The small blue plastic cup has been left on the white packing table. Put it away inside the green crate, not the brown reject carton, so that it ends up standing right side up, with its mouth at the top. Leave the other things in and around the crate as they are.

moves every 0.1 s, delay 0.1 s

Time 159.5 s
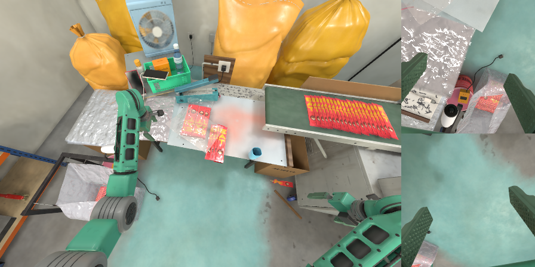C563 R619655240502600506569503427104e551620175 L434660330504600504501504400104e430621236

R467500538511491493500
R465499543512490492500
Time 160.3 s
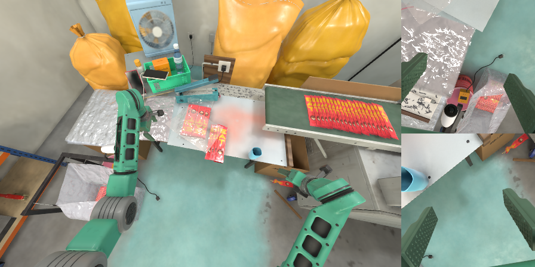C563 R593654271518591536585504447088e543626167 L434660330504600504501504400104e430621236

R463498544514489491500
R469500539514489491500
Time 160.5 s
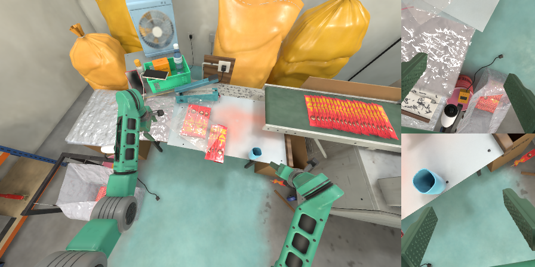C563 R584654282521585548590503456088e543627166 L434660330504600504501504400104e430621236

R476503533513490492500
R481510531509492494500
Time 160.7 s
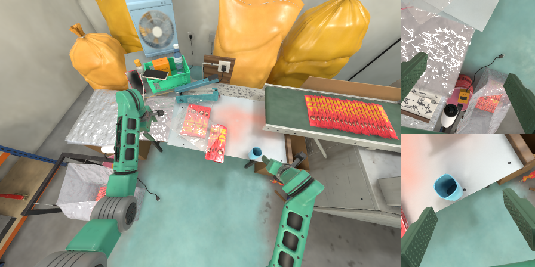C563 R579654289522579557593501462088e543628164 L434660330504600504501504400104e430621236

R484519530 L500500500
R489528530500498499500
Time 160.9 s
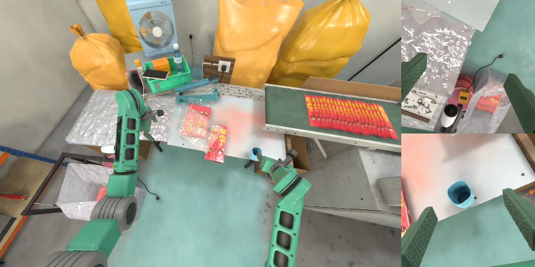C563 R576658295522577560594500465088e544628167 L434660330504600504501503400104e430621236

R494533527499499500500
R499535520498500501500
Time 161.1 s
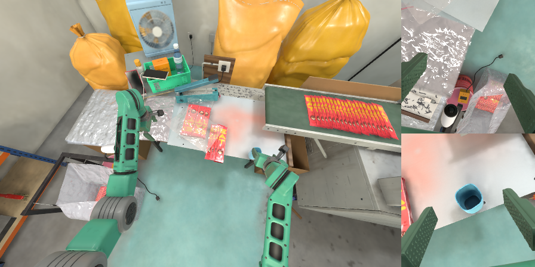C563 R575662299522577560594500466088e545629171 L434660330503600504501504400104e430621236

R502532514498500501500
R503520508
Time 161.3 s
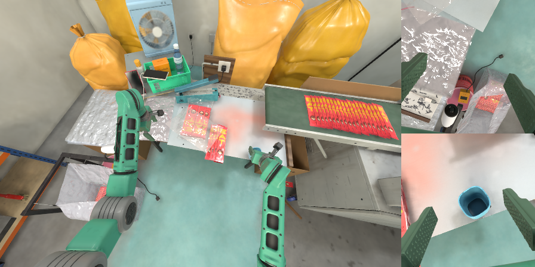C563 R575670304521578558594500466088e545629174 L434660330504600504501504400104e430621236

hold
hold
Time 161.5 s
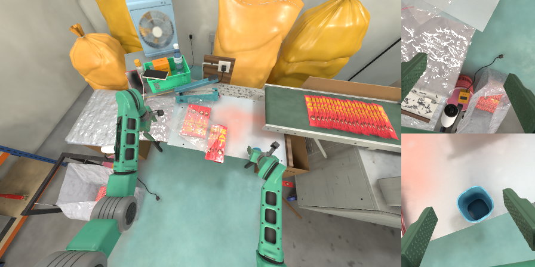C563 R575672305521579558594500466088e545630175 L434660330504600504501504400104e430621236

hold
hold
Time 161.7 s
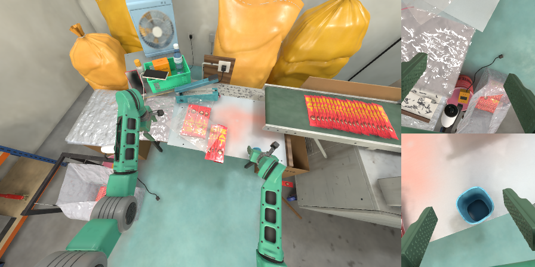C563 R575672305521579558594500466088e545630175 L434660330504600504501504400104e430620236

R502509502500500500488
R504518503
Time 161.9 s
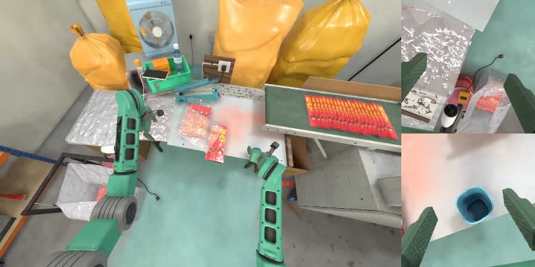C563 R575672305521579558594500466088e545630175 L434660330504600504501504400104e430620236

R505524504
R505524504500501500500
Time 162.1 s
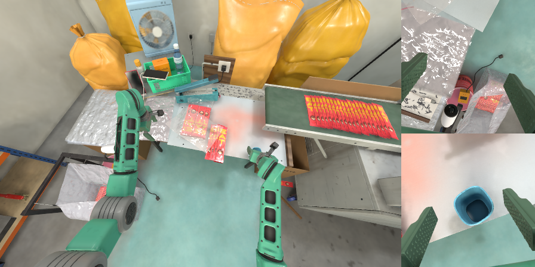C563 R576677305521579558594500466087e546630176 L434660330504600504501504400104e430620236

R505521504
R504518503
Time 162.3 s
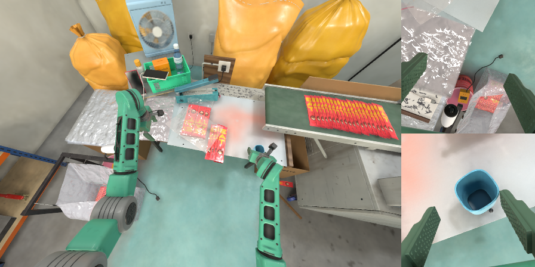C563 R577681306522579558594500465076e546630177 L434660330504600504501504400104e430620236

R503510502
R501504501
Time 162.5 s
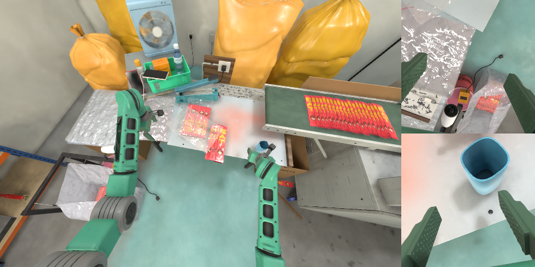C563 R578685307522579558594500465076e546630178 L434660330504600504501504400104e430620236

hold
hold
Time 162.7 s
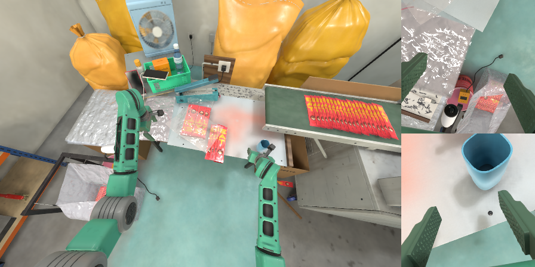C563 R578685307522579558594500465076e546630178 L434660330504600504501504400104e430620236

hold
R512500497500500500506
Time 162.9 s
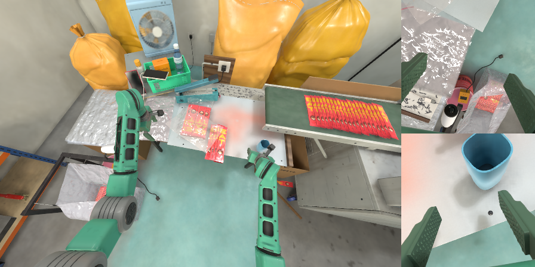C563 R578685307522579558594500465076e546630178 L434660330504600504501504400104e430620236

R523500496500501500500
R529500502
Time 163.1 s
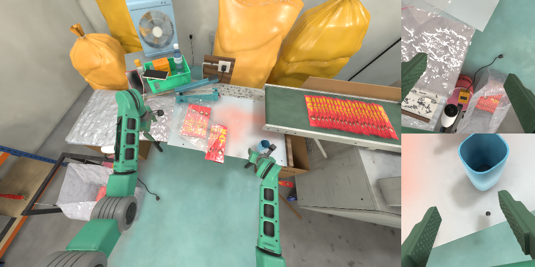C563 R582685306522579558594500465076e546630178 L434660330504600504501504400104e430620236

R526500511
R520499521
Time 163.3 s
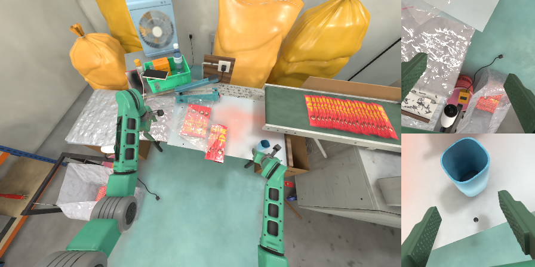C563 R587685308522579558593500464077e548630180 L434660330504600504501504400104e430620237

R514499525
R510499525
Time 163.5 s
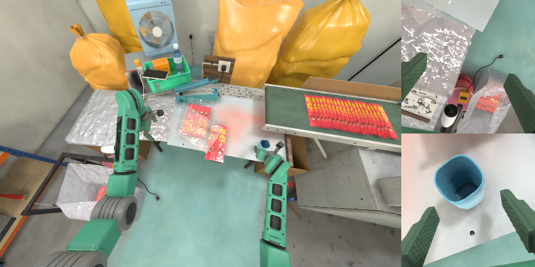C563 R590685312522579558593500464082e549629185 L434660330504600504501504400104e430621236

R508500521
R505500513
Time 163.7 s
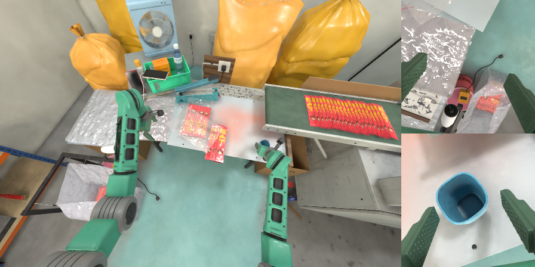C563 R592685317522579558593500464082e551628190 L434660330504600504501504400104e430621236

hold
hold
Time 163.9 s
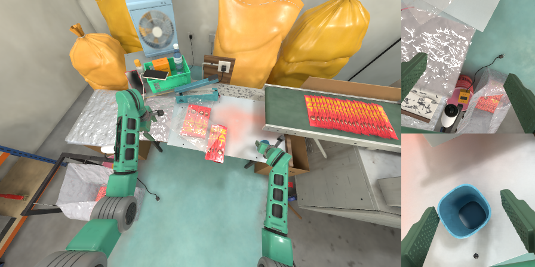C563 R593685318522579558593500464082e551628191 L434660330504600504501504400104e430621236

hold
hold
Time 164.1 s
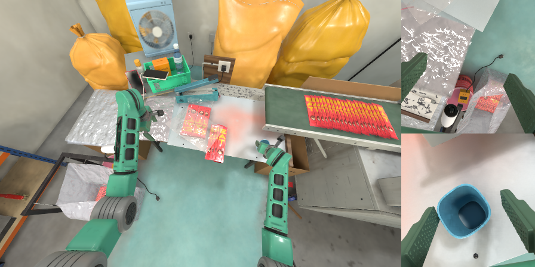C563 R593685318522579558593500464082e551628191 L434660330504600504501504400104e430620236

R500499501500500500460
R500500500500500500460
R500500500500500500460
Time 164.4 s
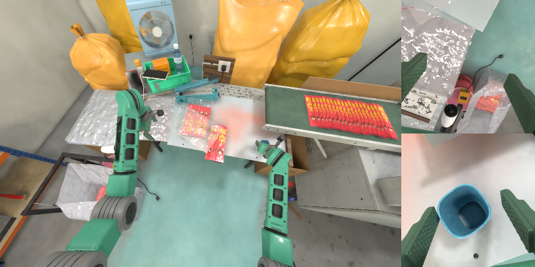C563 R593685318522579558593500464082e551628191 L434660330504600504501504400104e430621236

hold
R500500500500500500460
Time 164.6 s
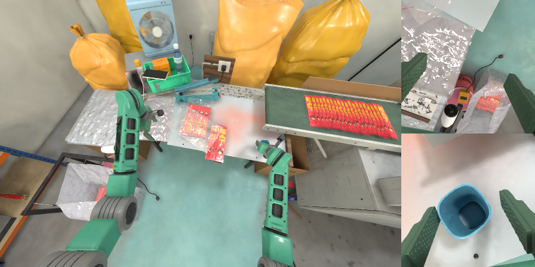C563 R593685318522579558593500464072e551628191 L434660330504600504501504400104e430620236

R500500500500500500460
R500500500500500500460
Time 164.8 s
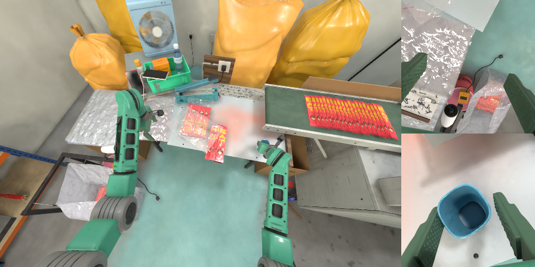C563 R593685318522579558593500464055e551628191 L434660330504600504501504400104e430620236

R500500500500500500490
R500500500500500500490
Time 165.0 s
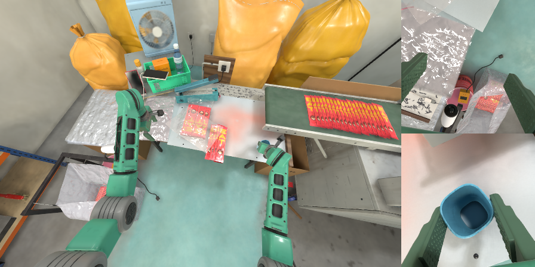C563 R593685318522579558593500464055e551628191 L434660330504600504501504400104e430620236

R500500500500500500490
R500494500
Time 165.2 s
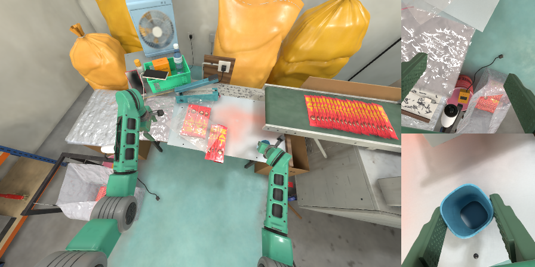C563 R593685318522579558593500464054e551628191 L434660330504600504501504400104e430620236

R500484500
R500470500
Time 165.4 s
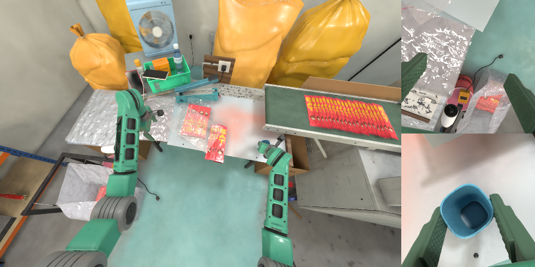C563 R593683318522579558593500464054e551628191 L434660330504600504501504400104e430620236

R500459501
R501451501
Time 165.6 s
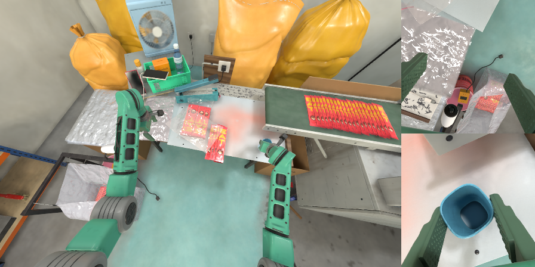C563 R593675318522579558593500464054e551627191 L434660330504600504501504400104e430620236

R501448500
R504446499
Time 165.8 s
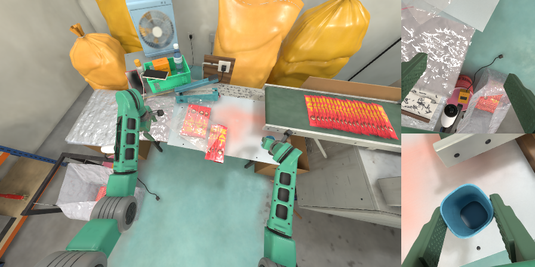C563 R593662318522579558593500464054e551626192 L434660330504600504501504400104e430620236

R507446497
R511446495500502500500
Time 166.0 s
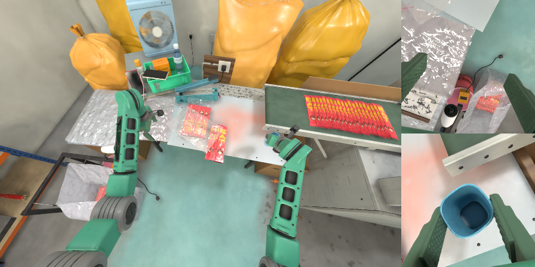C563 R594654318522579558593500464054e552625193 L434660330504600504501504400104e430620236

R516447494500505500500
R520449492501509500500
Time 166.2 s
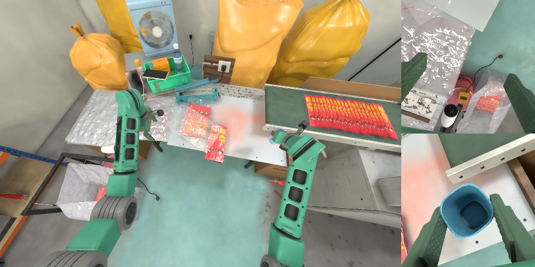C563 R596644316524578557592500462054e553623195 L434660330504600504501504400104e430620236

R525451490501511499500
R526455489502512499500
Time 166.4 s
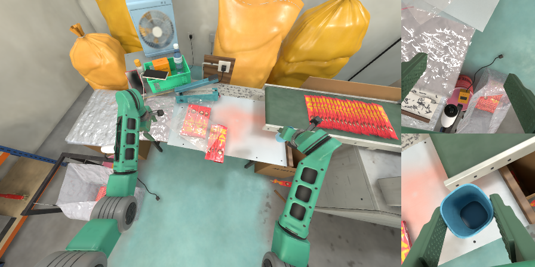C563 R602632314529577556589500454054e554621196 L434660330504600504501504400104e430620236

R527460489501511499500
R521472491501508499500
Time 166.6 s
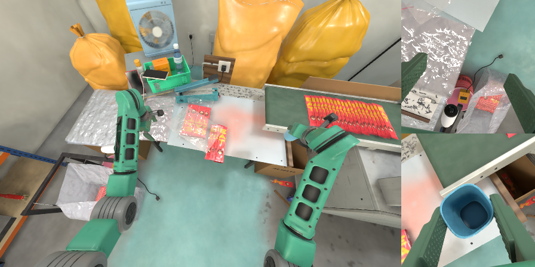C563 R606626312533577555586500449054e555620198 L434660330504600504501504400104e430620236

R511486496
R503497499500502500500
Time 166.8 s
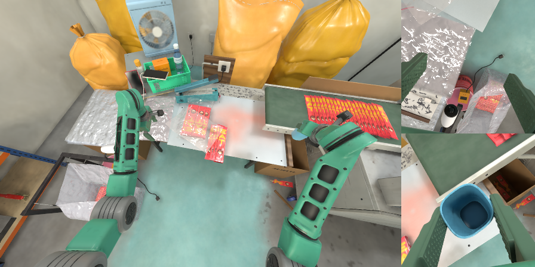C563 R609623311535576554584500446054e556619199 L434660330504600504501504400104e430621236

hold
R500500500
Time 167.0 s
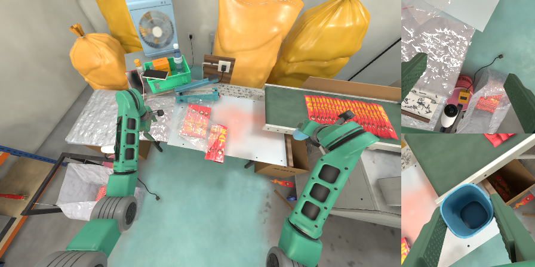C563 R609623311535577554583500445054e556619199 L434660330504600504501504400104e430620236

hold
B503499505
B508498515
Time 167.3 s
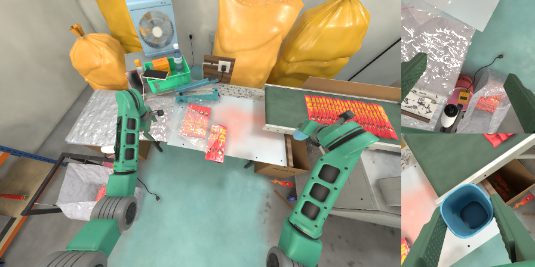C563 R609623311535577554584500445054e556619200 L434660330504600504501504400104e430620237

B514497526
B520496536
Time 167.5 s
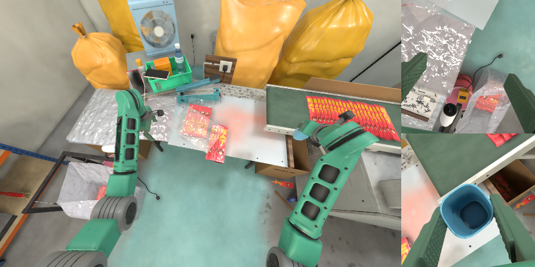C563 R609623311535577554584500445054e556619201 L434660330504600503501503400104e430620237

B526496546
B531495555
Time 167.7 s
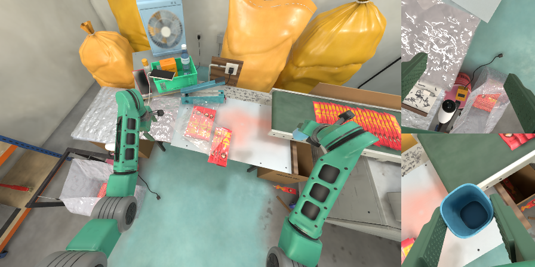C563 R609623311535577554584500445054e556619202 L434660330504600504501504400104e429620237

B535494563
B538494569
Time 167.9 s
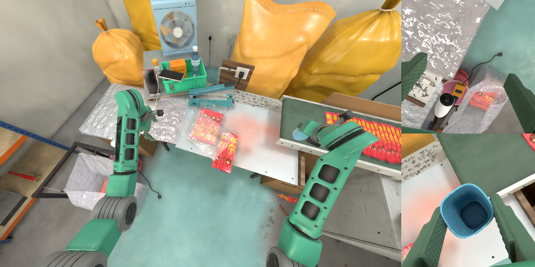C563 R609623311535577554584500445054e557619203 L434660330504600504501504400104e429621237

B541494575
B544493579
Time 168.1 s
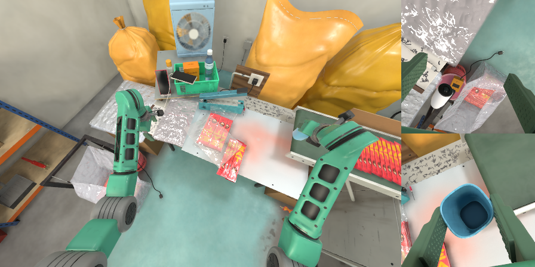C563 R609623311535577554583500445054e556619204 L434660330504600504501504400104e429621237

B545493580
B546493582
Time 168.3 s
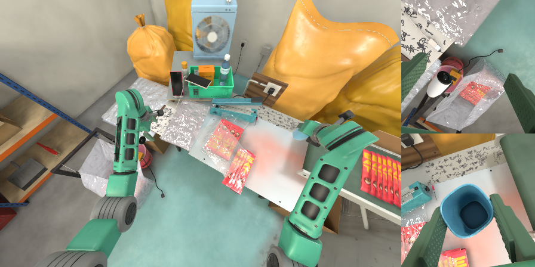C563 R609623311535577554584500445054e557619204 L434660330504600504501504400104e429621237

B545494581
B544494579
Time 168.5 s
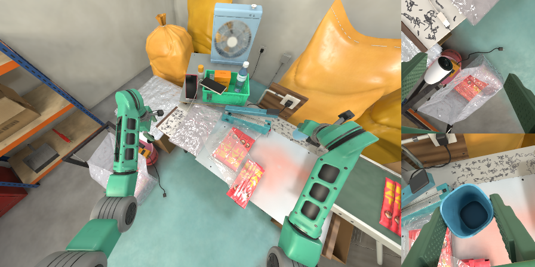C563 R609623311535577554583500445054e556619204 L434660330504600504501504400104e429621237

B542494576
B539494571
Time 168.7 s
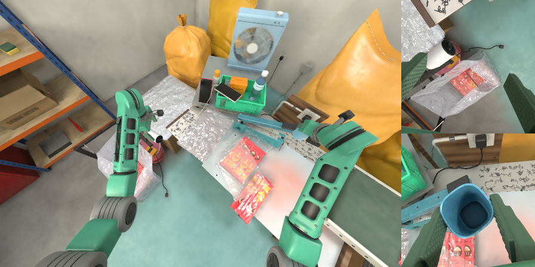C563 R609623311535577553583500445054e556619203 L434660330504600504501504400104e429621237

B535494564
B532494558
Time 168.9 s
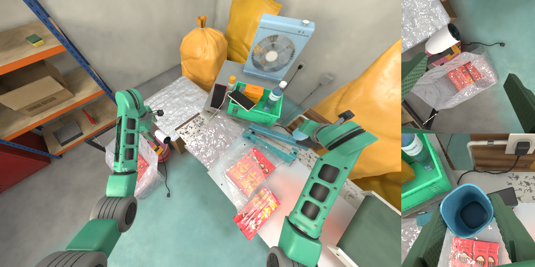C563 R609623311535577554583500445054e556619203 L434660330504600504501504400104e429621237

B527495549
B521496539
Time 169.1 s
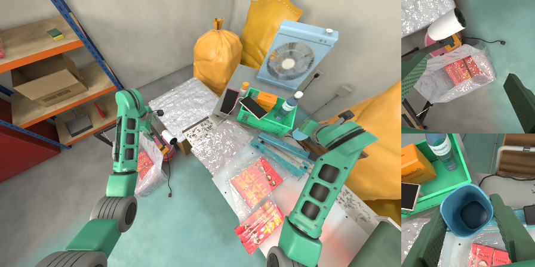C563 R609623311535577554583500445054e556619202 L434660330504600504501504400104e429621237

B515497529
B510498518
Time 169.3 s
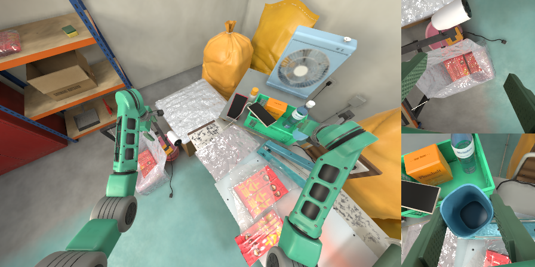C563 R609623311535577554583500445054e556619200 L434660330504600504501504400104e430621236

hold
hold
